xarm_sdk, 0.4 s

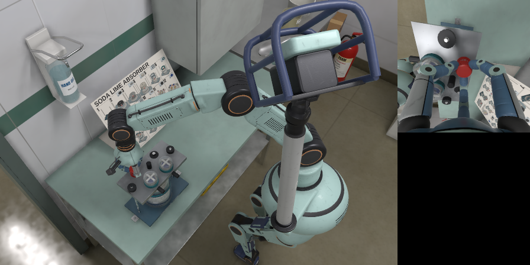R 391 427 238, 0 0 -100, 93 -37 0, 24, tips 0 -19 146, 18 9 146, -19 11 146. Base. Camera -167 767 1283, 37 -47 -80, -78 -62 0
arm.set_servo_cartesian([391.3, 427.1, 238.2, 180.0, 0.2, 68.5])
arm.set_gripper_position(145)
arm.move_thumb(0.0, -19.1, 145.6)
arm.move_index(17.5, 9.0, 146.3)
arm.move_middle(-18.6, 10.8, 145.9)
base.move(0.0, 0.0, 0.0)

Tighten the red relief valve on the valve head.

arm.set_servo_cartesian([392.5, 425.9, 240.1, 180.0, 0.0, 21.1])
arm.set_gripper_position(122)
arm.move_thumb(0.0, 8.4, 128.6)
arm.move_index(-19.7, -8.9, 116.8)
arm.move_middle(16.4, -8.9, 118.9)
base.move(-0.1, -0.1, 0.0)
